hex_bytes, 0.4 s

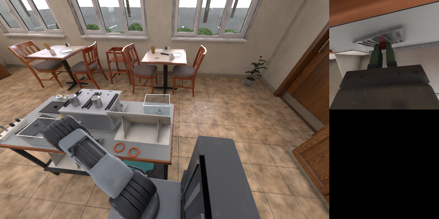R -498 762 475, 8 77 64, -99 0 12, 13. Base. Head -83 43. Camera 1530, 0 68 73, 100 0 0

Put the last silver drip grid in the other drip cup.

77E7FE762800800800FFF800800800800800
